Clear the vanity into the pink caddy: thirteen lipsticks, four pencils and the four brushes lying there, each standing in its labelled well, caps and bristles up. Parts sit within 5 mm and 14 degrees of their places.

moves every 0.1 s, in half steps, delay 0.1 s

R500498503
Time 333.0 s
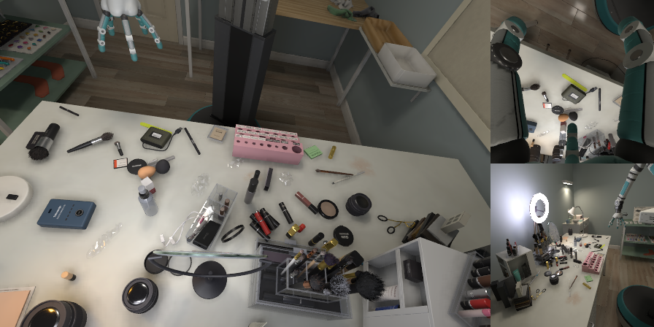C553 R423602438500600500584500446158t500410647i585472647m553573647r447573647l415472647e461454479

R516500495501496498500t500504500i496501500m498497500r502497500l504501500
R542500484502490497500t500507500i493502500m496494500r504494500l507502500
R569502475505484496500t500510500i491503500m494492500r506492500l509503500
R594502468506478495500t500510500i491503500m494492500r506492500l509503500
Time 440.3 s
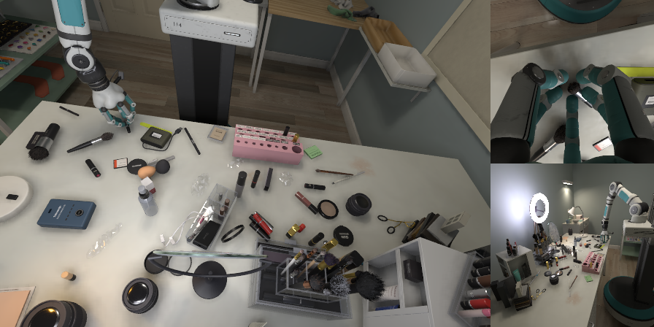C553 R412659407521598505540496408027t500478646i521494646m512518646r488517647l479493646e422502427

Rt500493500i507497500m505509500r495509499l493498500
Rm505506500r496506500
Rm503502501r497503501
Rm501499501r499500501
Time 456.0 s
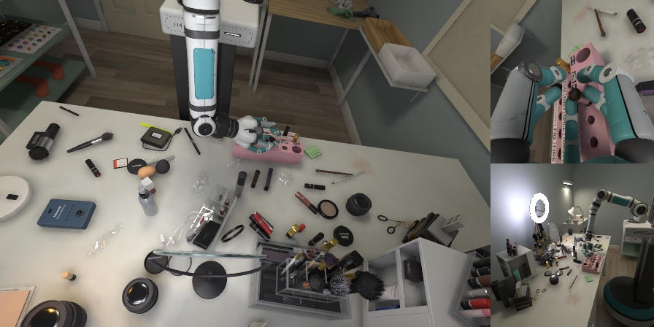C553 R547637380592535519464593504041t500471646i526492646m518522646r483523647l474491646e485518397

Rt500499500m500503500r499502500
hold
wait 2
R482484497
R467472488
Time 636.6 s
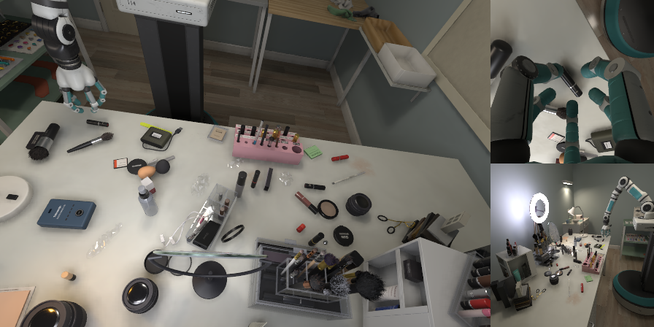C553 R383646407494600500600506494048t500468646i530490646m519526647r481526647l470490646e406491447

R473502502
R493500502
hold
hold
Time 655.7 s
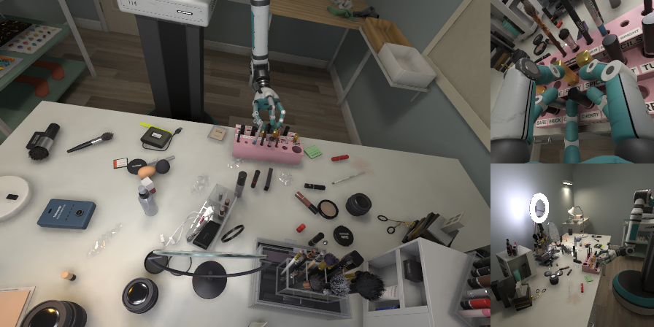C553 R548645403518535408495594534044t500470647i527491647m518524647r482524647l473491647e507526473

hold
Rr500499500
Rl499500500
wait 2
R495486514
R490470527
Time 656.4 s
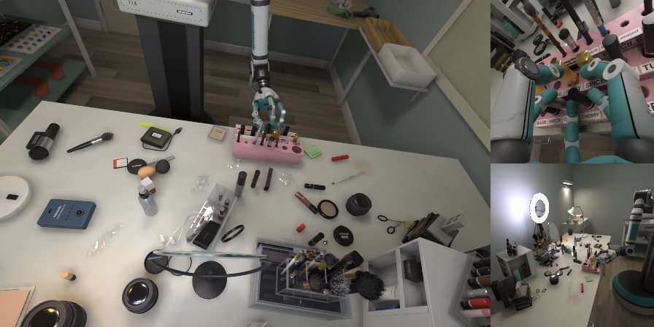C553 R547645403518535408495594534045t500470647i529491646m518525647r482525646l472491647e507526473

R480458523
R470452510t500502500i499500500m499499500r501499500l502501500
R454444495t500506500i496501500m497496500r503496500l505502500
R438436483500502500500i492503500m495493500r505494500
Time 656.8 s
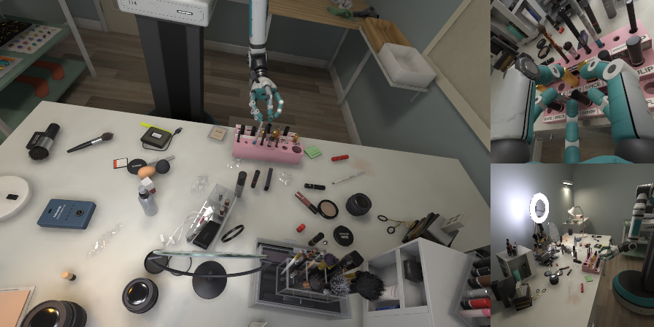C553 R542635407519535408495594534044t500471647i528491646m518525647r482524646l472491647e505517476

R422438471503508500500t500506500i496502500m497496500r503496500l505501500
R410446463506516499500t500506500i495502500m497495500r503496500l505501500
R401458458510524500500t500501500i499500500m499499500r501499500l502500500
R397466457513528500500t500504498i493502498m496494497r504495498l506502497
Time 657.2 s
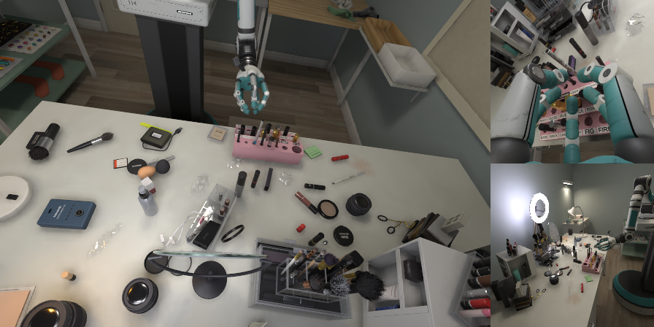C553 R524623400511538408498593538029t500479647i522493647m514519647r486519647l478493647e494503472

R393472459517532498500t500501500i499500500m499499500r501499500l502501500
R390476463518536496500t500501500i499500500m499499500r501499500l501501500
R388480469520538493500t500503498i496501498m497496498r502496498l505502498
R388482476521540488500t500501500i500500501m500500501r500499500l501500500
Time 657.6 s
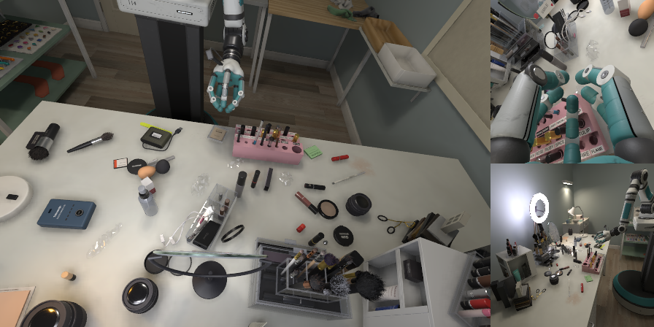C553 R500618391490550414511587549025t500480646i520494646m512517646r488517646l481494646e481492467

R385482483522542484500t500502499i498501499m499498499r501498499l502500499
R384482488524544481500t500504499i495502498m497496498r503496498l505501498
R390482493524544475500t500498501i501500501m501501501r500501501l498499501
R404480498520542470500r499502502l497499502
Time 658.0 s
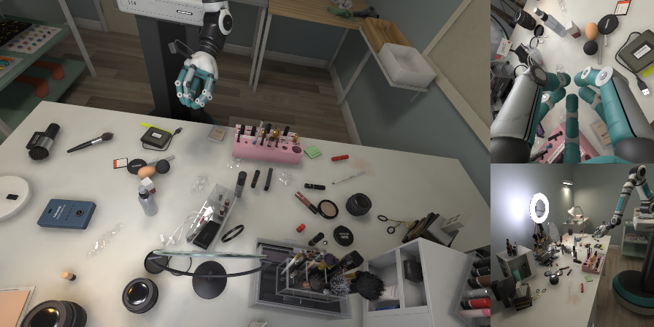C553 R474615387473567431539573555017t500484645i516495645m509513645r490513644l485495644e465483465

R426480502515534474500
R450484503508524479500
R476490502504512488500
R492496501
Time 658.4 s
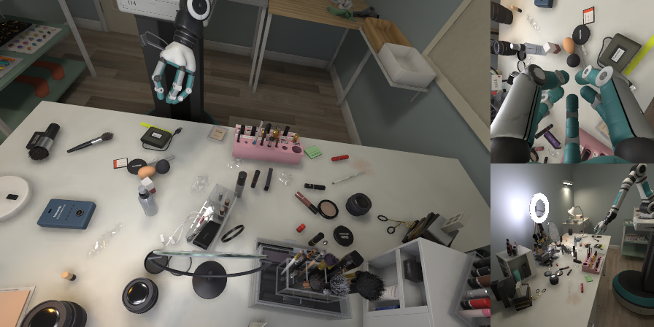C553 R460612388473578444564558550024t500480647i519494647m512516647r489516647l481494647e452476468

hold
hold
hold
B504504500
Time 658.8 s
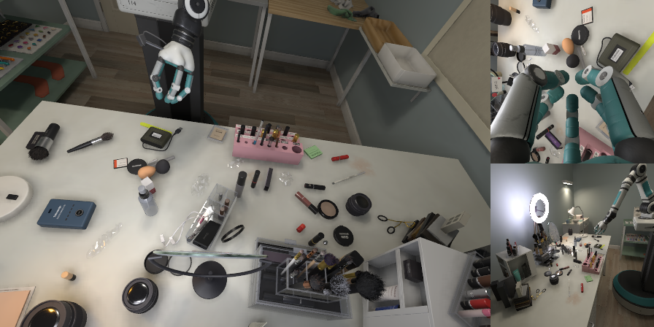C553 R460612387473579445564558550024t500480647i519494647m512516647r489516647l481494647e451475468

B511511500
B519520500
B526527500
B532533500
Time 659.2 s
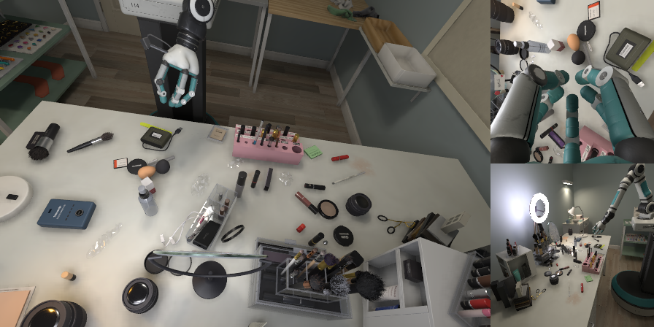C553 R465612382473578444564558550024t500480647i519494647m512516647r489516647l481494647e455475463

B536538500
B540542500
B543545500
B545547501
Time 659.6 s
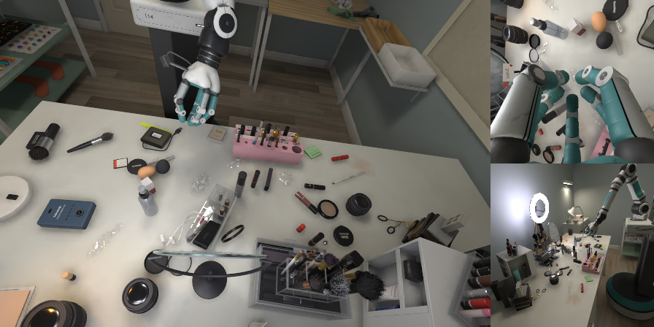C553 R482612364473578444564558550024t500480647i519494647m512516647r489516647l481494647e471476447

B546547501
R499498502500502500500 B544545500
B541542500
B538539500
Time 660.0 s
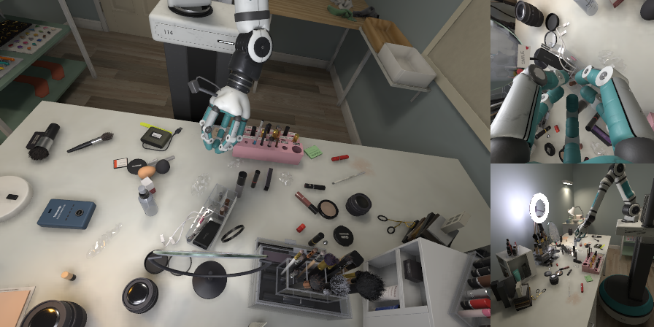C553 R502612342472579445564558550024t500480647i519494647m512516647r489516647l481494647e490476425

B533534500
B527528500
B521522500
B514514500
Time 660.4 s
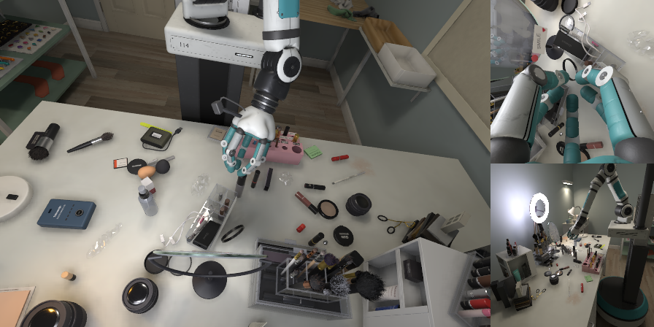C553 R515612327472579445564558550024t500480647i519494647m512516647r489516647l481494647e505475410

B506506500
hold
hold
hold
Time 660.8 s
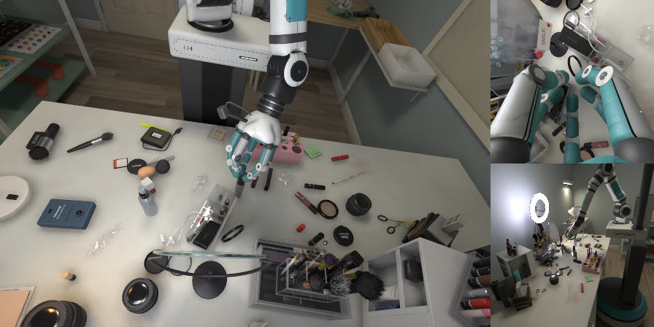C553 R517612325472578445564558550024t500480647i519494647m512516647r489516647l481494647e508475406

hold
hold
hold
hold
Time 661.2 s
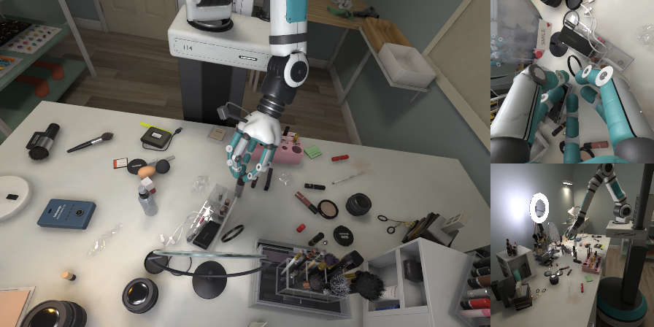C553 R517612325472579445564558550024t500480647i519494647m512516647r489516647l481494647e508476406

R475492486
R450488467500502500500
R425486451500516497500
R406488442501530496500
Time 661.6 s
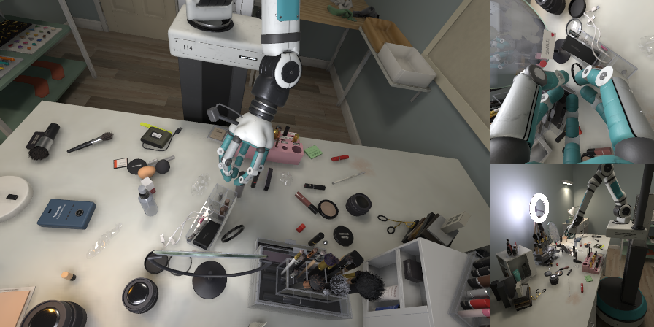C553 R510610320471579446566558549024t500480647i519494647m512516647r489516647l481494647e506475404

R393494442502544494500
R389500449502556491500
R385508456504564488500
R382514464508570483500
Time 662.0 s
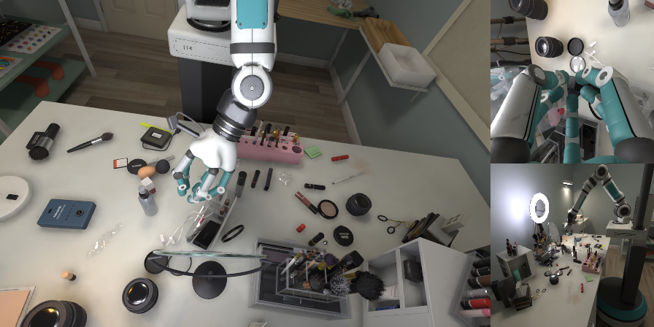C553 R486610307459582460582552522024t500480647i519494647m512516647r489516647l481494647e499479396

R382522467508576476500
R388528466507582468500
R395530456503584462500
R401528445499582462500
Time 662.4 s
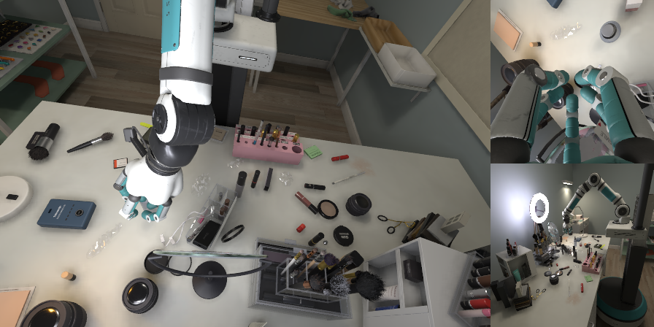C553 R461616300462592491590534472024t500480647i519494647m512516647r489516647l481494647e487488383

R405524436493580462500
R409520429491576466500
R411520428492568471500
R418520433491556478500
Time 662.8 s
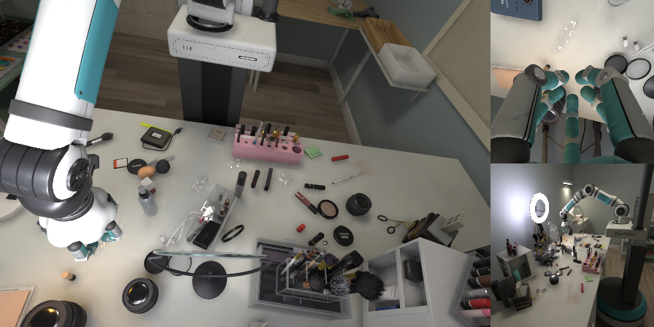C553 R441622285488599503563510423024t500480647i519494647m512516647r489516647l481494647e471505370

R431520438492540484500
R445522446493526490500
R464522461495514496500
R480516473
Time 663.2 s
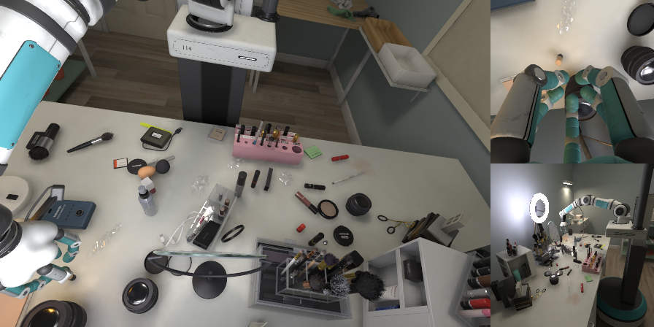C553 R427628272500600501540501408024t500480647i519494647m512516647r489516647l481494647e459527363

R492508487
hold
hold
hold
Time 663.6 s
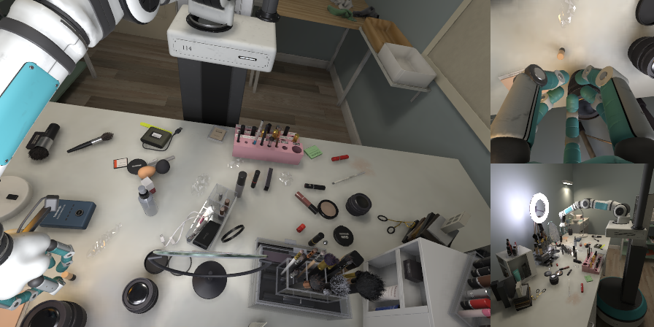C553 R426630269500600500539500408024t500480647i519494647m512516647r489516647l481494647e458536361

hold
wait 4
R489522512501498498500
R477548520
R475564524
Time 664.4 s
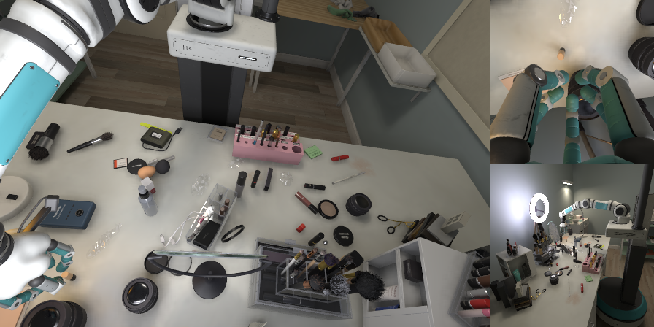C553 R425632270500600500540500408024t500480647i519494647m512516647r489516647l481494647e457537361

R481564518498500499500
R489560512
R494548501
R500542500
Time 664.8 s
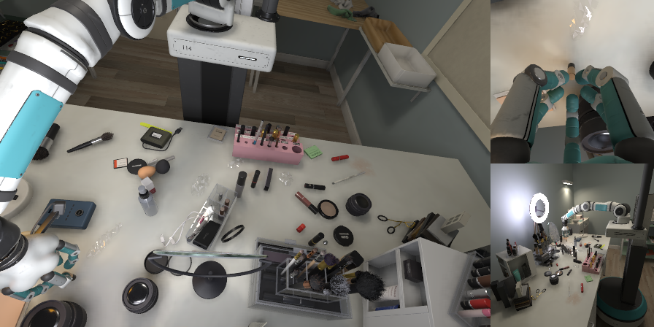C553 R421646273501600500540500408024t500480647i519494647m512516647r489516647l481494647e454544361

R500538503
R500522503
hold
hold
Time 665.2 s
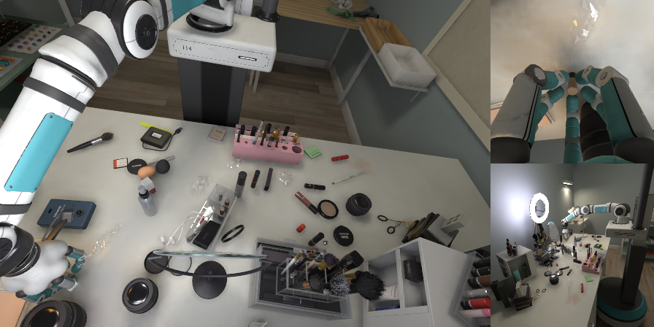C553 R420654273501600500540500408024t500480647i519494647m512516647r489516647l481494647e454552361

Rt500502500i498500500m499498500r501498500l502501500
Rt500505500i495501500m497496500r503496500l505502500
Rt500505500i495502500m497496500r503496500
Rt500505500i494502500m496495500r503495500l505502500
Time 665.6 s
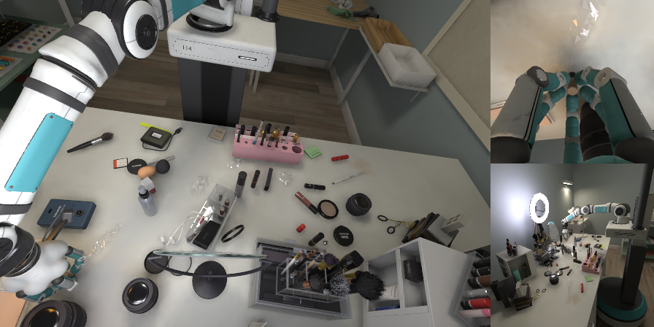C553 R420654273501600500540500408018t500483647i517494647m510514647r490514647l484495647e454552361

Rt500505500i494502500m496495500r503495500l505502500
Rt500505500i494502500m496495500r504495500l506502500
Rt500502499i496501498m497496498r502497498l504501498
Rt500506496i490503494m494491494r506492494l509503494
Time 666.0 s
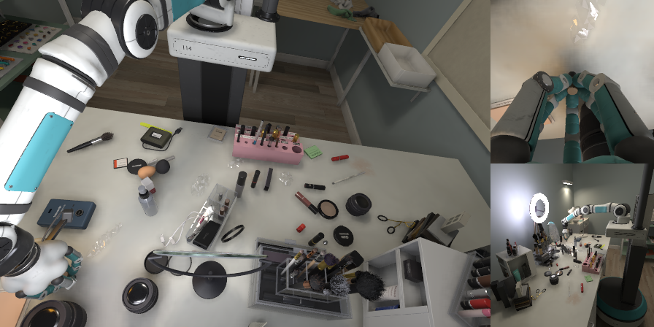C553 R420654273501600500540500408011t500486648i513496649m508511649r492511648l487496648e454552361

Rt500510493i485505489m491487489r509488490l514505490
Rt500512493i484506489m490486489r510487490l515506490
hold
Rt500510494i485505490r509488491
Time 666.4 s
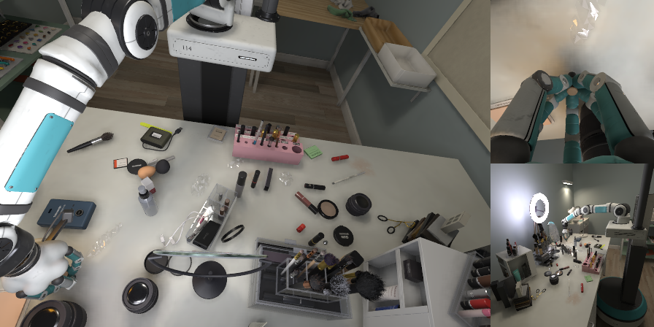C553 R420654273501600500540500408009t500487646i512496647m507510647r493510647l488496647e454552361

hold
hold
R500482503
R505464504
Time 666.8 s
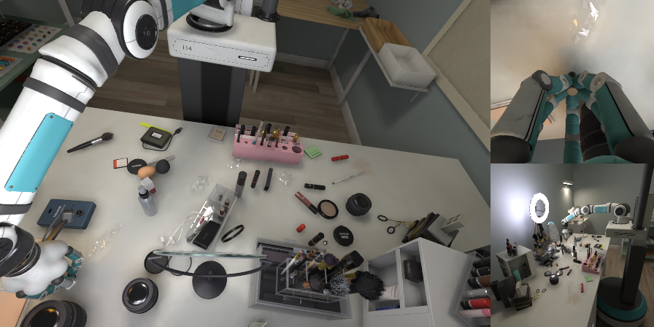C553 R420654273501600500540500408009t500487646i512496647m507510647r493510647l488496647e454552361

R518452509
R534446515
R548434526
R562424537500498500500
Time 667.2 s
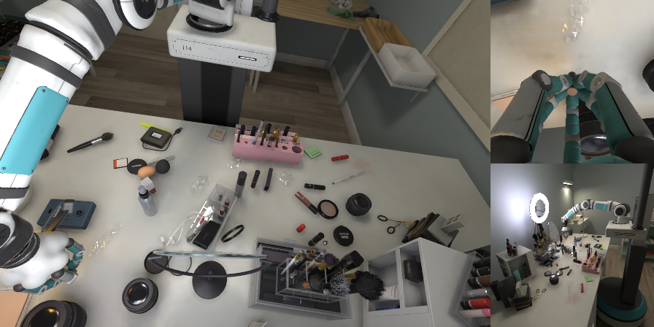C553 R425643275501600500540500408009t500487646i512496647m507510647r493510647l488496647e456539361

R577424548500494500500
R586430555500488500500
R594438558500480503500
R598446559499472504500
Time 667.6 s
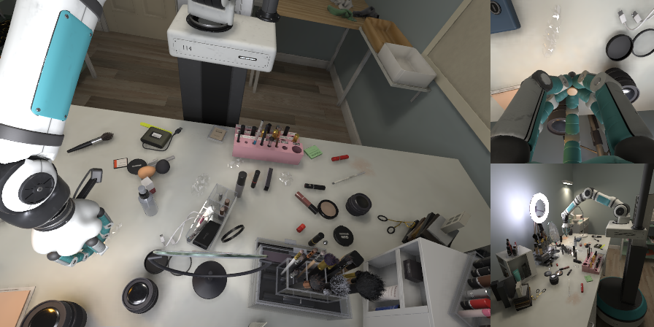C553 R443627286500600499546499411009t500487646i512496647m507510647r493510647l488496647e464512368

R600454560499466504500
R600460563499462504500
R599464567499458504500
R599468572498456506500i485504491m491486490r508487491l514506491
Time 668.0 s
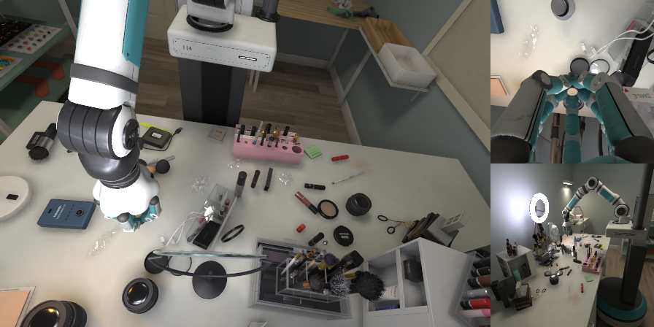C553 R465618299496600496568500427009t500487646i512496647m507510647r493510647l488496647e477493379

R595472577498454506500
R593476580499450504500
R593480580499450504500
R591482581498452503500
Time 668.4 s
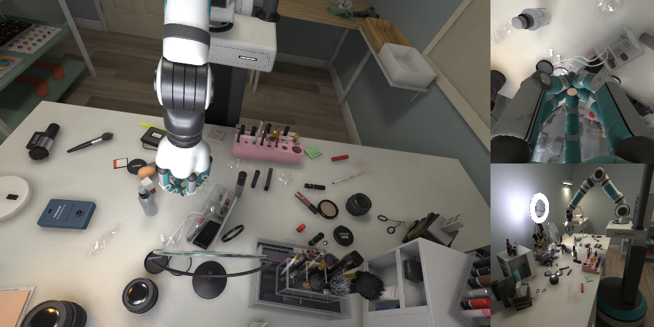C553 R489612318493599492592504461009t500487646i512496647m507510647r493510647l488496647e489478396

R591484581499454502500
R591488581502456501500
R593490580502458501500
R593492580501460498500
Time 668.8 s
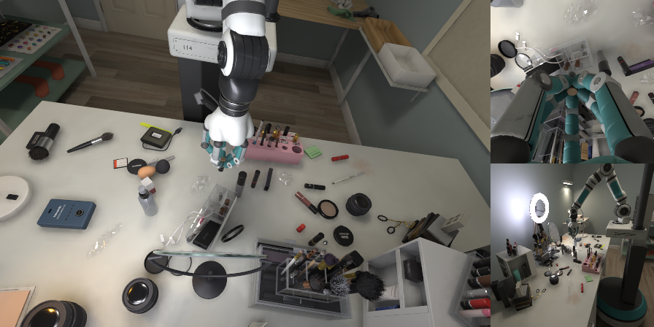C553 R508609334494599489599505491009t500487646i512496647m507510647r493510647l488496647e494473406

R595492579502464497500
R598492576504466498500
R597492573506468499500
R597494573507472498500m492485490l514507491
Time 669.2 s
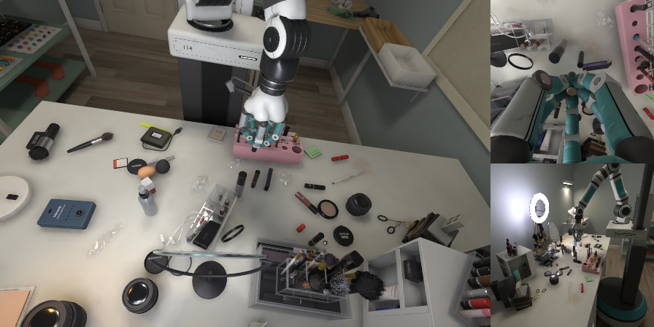C553 R529608351497599489598505519009t500487646i512496647m507510647r493510647l488496647e499469416

R599496575508474496500
R598496576510476497500
R593500580510478497500
R588508586510480497500
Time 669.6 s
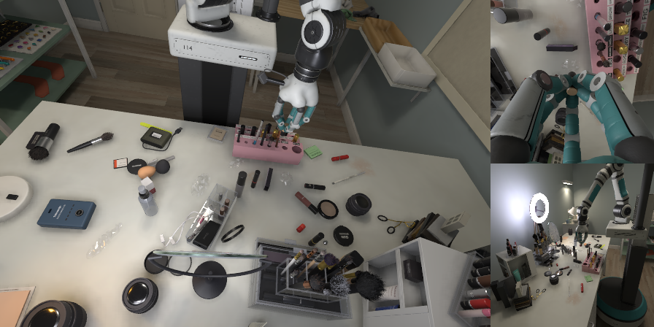C553 R551607368499600494592503538009t500487646i512496647m508510647r493510647l488496647e505469422

R581520589508480499500
R574534588507482498500
R563554580506486499500
R547572570506492499500
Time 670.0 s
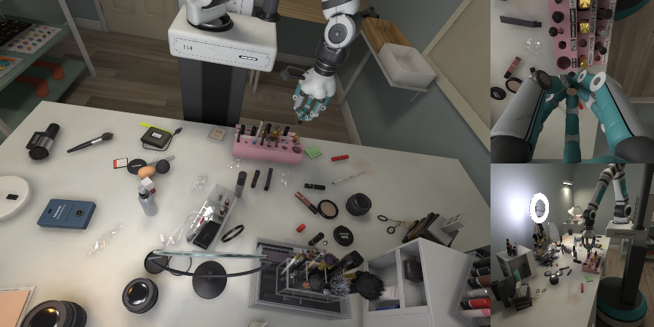C553 R570616390499600499585501553009t500487646i512496647m508510647r493510647l488496647e517472424

R529586554
R517590540501500498500
R507578530
R502560524
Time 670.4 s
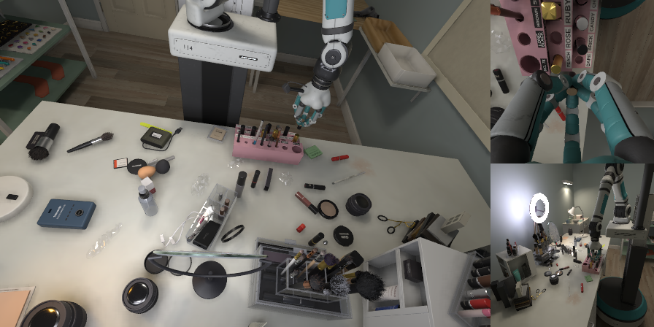C553 R574632399499600500584501554009t500487646i512496647m508510647r493510647l488496647e530479421

R499546514
R500538507
R499522504
Rm490486489r508487490l514506490
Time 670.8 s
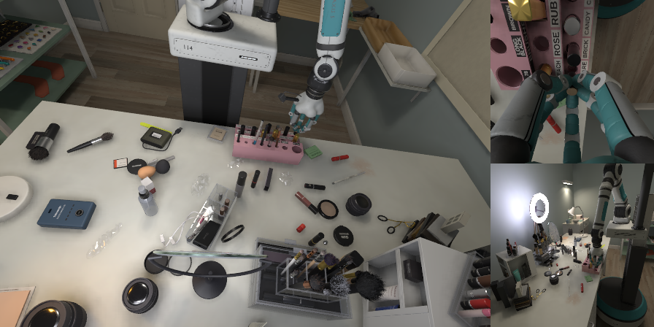C553 R574642402500600500584500554009t500487646i512496647m508510647r493510647l488496647e538485419

hold
hold
hold
hold
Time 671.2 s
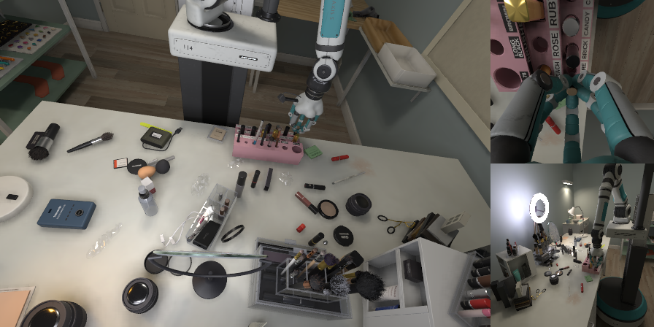C553 R574643402500600500584500554009t500487646i512496647m507510647r493509646l488496646e539486419

R498500499
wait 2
R497498500
Ri486505491m491486490r508487491l514505491
hold
R499500502
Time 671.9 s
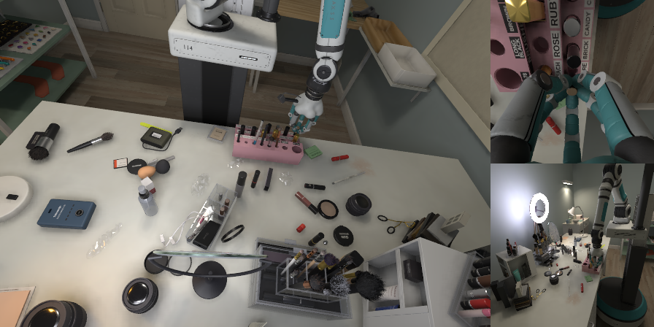C553 R574643402500600500584500554009t500487646i512496647m507510647r493509646l488496646e539486418

R497510500
R497520500
R497520500
R499514502
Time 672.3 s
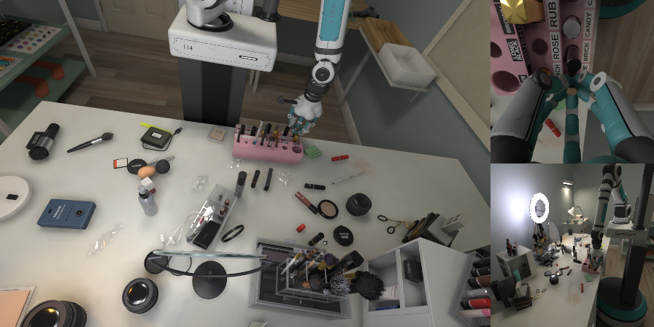C553 R574645402500600500584500554009t500487646i512496647m507510647r493509646l488496646e541488417

R499508502498500499500
R497504500i485505491r507488492l513506492
R497502500
R499502502
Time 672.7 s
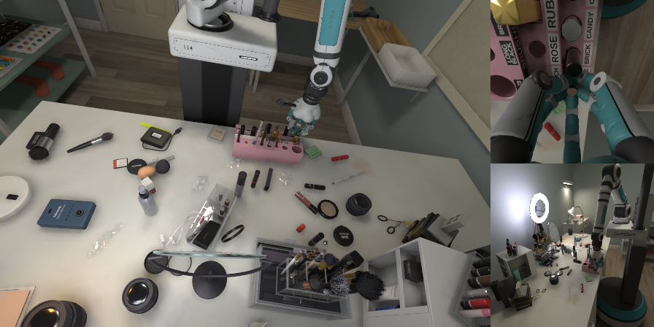C553 R574648402500600500584500554009t500487646i512496647m507510647r493509646l488496646e542489417

R499504502
R497504500
hold
hold
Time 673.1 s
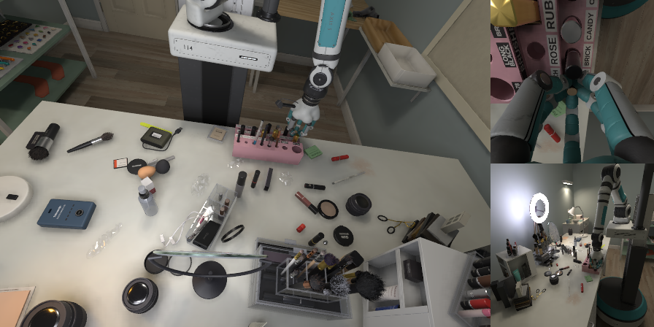C553 R574649402500600500584500554009t500487646i512496647m507510647r493509646l488496646e543490417

Rt500509495i488504493m493488492r506490493l511505493
Rt500503499i495502498m497495498r502496498l504502498
Rt500499500i501500500m500501500r500501500l499500500
hold
Rt500499499m500500499r500500499
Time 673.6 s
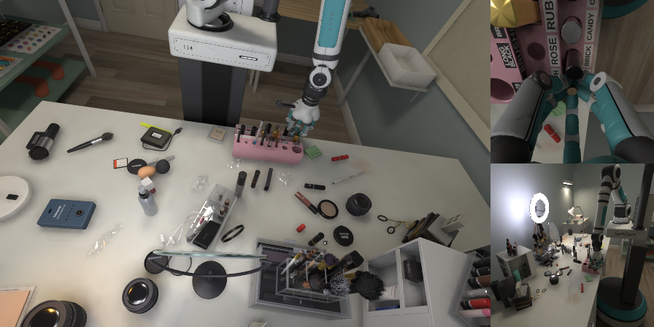C553 R574649402500600500584500554011t500486647i513496647m508511647r492510647l487495647e543490416

Ri500500499m501500499r499500499l499500499
Rt500497500i502499500m502502500r498502500l498499500
Rt500497500i504499500m502503500r497503500l496499500
Ri503499500r498502500l497499500
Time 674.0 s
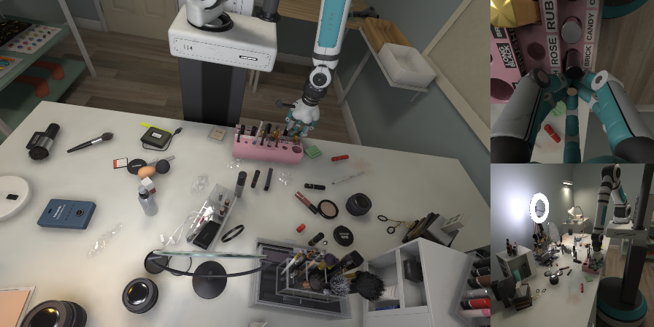C553 R574649402500600500584500554014t500484646i514495647m509512647r491511646l486495646e543490417

Ri503499500m501502500r499502500
Ri501500500
hold
hold
R500480500
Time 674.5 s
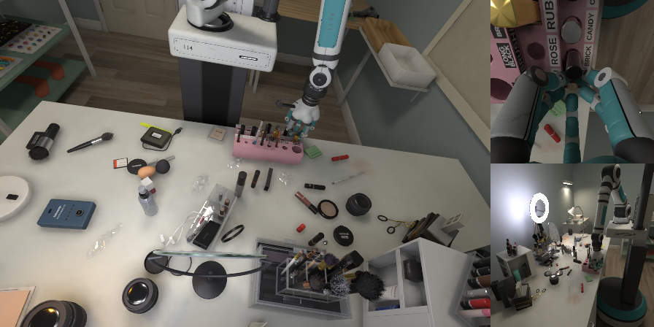C553 R574649402500600500584500554020t500482646i518494647m511515647r489514646l483494646e543490417

R504460498
R516450495
R528450486500498500500t500498501i502499500m501502500r499502501l498500501
R537460468500494500500t500495501i504498500m503504500r497504501l495499501
